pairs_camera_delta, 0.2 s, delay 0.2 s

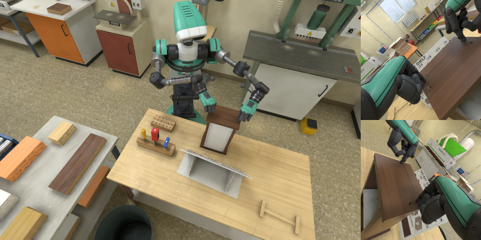R 187 -44 1111, 13 79 60, 50 47 -72, 0, tips 21 44 81, 18 45 123, 6 44 74, -10 40 66, -22 39 60. L 345 2 1083, -23 76 61, 59 -39 71, 0, tips 21 -44 80, 17 -46 124, 6 -44 74, -10 -40 66, -22 -39 60. Base. Camera 1209, 3 -60 -80

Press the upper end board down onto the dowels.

R: position x=+0 y=-12 z=-11 rotation rx=+0.1 ry=-0.2 rz=+0.1 thumb thumb_x=+1 thumb_y=+0 thumb_z=+0 index index_x=-1 index_y=+2 index_z=+2 middle middle_x=+0 middle_y=+0 middle_z=+0 ring ring_x=+0 ring_y=+0 ring_z=+1 little little_x=+0 little_y=-1 little_z=+0 | L: position x=+0 y=-12 z=-11 rotation rx=+0.1 ry=+0.2 rz=-0.1 thumb thumb_x=+0 thumb_y=+0 thumb_z=+0 index index_x=+0 index_y=-1 index_z=+0 middle middle_x=+0 middle_y=+0 middle_z=+0 ring ring_x=+0 ring_y=+0 ring_z=+0 little little_x=+1 little_y=+1 little_z=+1 | base forward=+0 left=+0 turn_left=+0.0
